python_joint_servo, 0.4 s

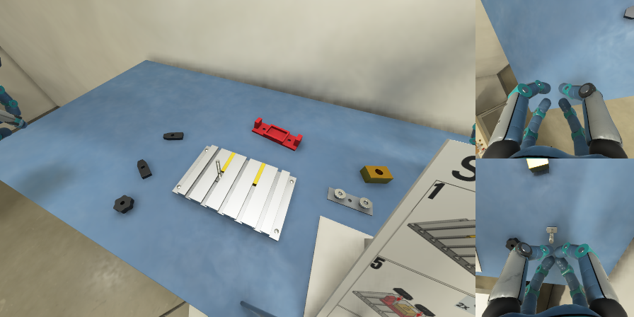R joints 80 90 -128 110 -94 36 -82, 313 -501 105, 1 0 -100, 42 -91 0, 7, tips 0 -12 120, 9 0 119, 0 9 119, -9 0 119. L joints 46 78 -73 124 -143 63 -31, 429 372 156, 48 11 -87, -19 -95 -23, 21, tips 0 17 123, 18 0 123, 0 -17 123, -18 0 123. Torso joints 587. Base. Head -6 52. Camera 151 -8 354, 61 -6 -79, -10 -99 0
right.servo_j([1.397, 1.570, -2.227, 1.911, -1.646, 0.627, -1.432])
right.gripper.move(0.007)
right.move_thumb(0.000, -0.012, 0.120)
right.move_index(0.009, 0.000, 0.119)
right.move_middle(0.000, 0.009, 0.119)
right.move_ring(-0.009, 0.000, 0.119)
left.servo_j([0.809, 1.364, -1.273, 2.166, -2.491, 1.093, -0.548])
left.gripper.move(0.021)
left.move_thumb(0.000, 0.017, 0.123)
left.move_index(0.018, 0.000, 0.123)
left.move_middle(0.000, -0.017, 0.123)
left.move_ring(-0.018, 0.000, 0.123)
torso.move(0.587)
base.move(0.000, 0.000, 0.000)
head.move(-0.103, 0.908)

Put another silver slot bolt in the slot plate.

right.servo_j([1.395, 1.568, -2.227, 1.911, -1.648, 0.625, -1.430])
right.gripper.move(0.024)
right.move_thumb(0.000, -0.018, 0.123)
right.move_index(0.019, 0.000, 0.123)
right.move_middle(0.000, 0.019, 0.123)
right.move_ring(-0.019, 0.000, 0.123)
left.move_index(0.017, 0.000, 0.123)
left.move_middle(0.000, -0.018, 0.122)
left.move_ring(-0.018, 0.000, 0.124)
